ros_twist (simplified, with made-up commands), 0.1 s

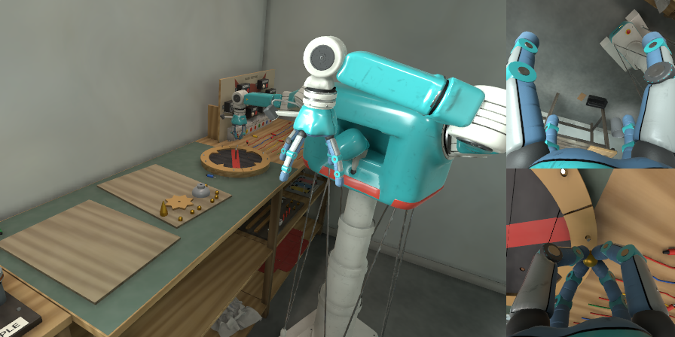R -90 -807 935, 0 -1 -100, -100 -2 0, 9, tips 0 -12 121, 11 0 121, 0 11 120, -11 0 121. L 484 124 1242, 0 0 -100, 0 -100 0, 126, tips 0 73 123, 73 0 123, 0 -73 123, -73 0 123. Base. Camera 987 507 1504, -62 -68 -40, -76 65 7

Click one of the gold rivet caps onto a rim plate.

right_twist: {linear: {x: 0.000, y: 0.000, z: 0.000}, angular: {x: 0.00, y: 0.00, z: 0.00}}
right_gripper: {position: 0.000}
right_thumb: {thumb_x: 0.000, thumb_y: 0.000, thumb_z: 0.000}
right_index: {index_x: 0.000, index_y: 0.000, index_z: 0.000}
right_middle: {middle_x: 0.000, middle_y: 0.000, middle_z: 0.000}
right_ring: {ring_x: 0.000, ring_y: 0.000, ring_z: 0.000}
left_twist: {linear: {x: 0.000, y: 0.000, z: 0.000}, angular: {x: 0.00, y: 0.00, z: 0.00}}
left_gripper: {position: 0.126}
left_thumb: {thumb_x: 0.000, thumb_y: 0.000, thumb_z: 0.000}
left_index: {index_x: 0.000, index_y: 0.000, index_z: 0.000}
left_middle: {middle_x: 0.000, middle_y: 0.000, middle_z: 0.000}
left_ring: {ring_x: 0.000, ring_y: 0.000, ring_z: 0.000}
cmd_vel: {linear: {x: 0.000, y: 0.000}, angular: {z: 0.00}}
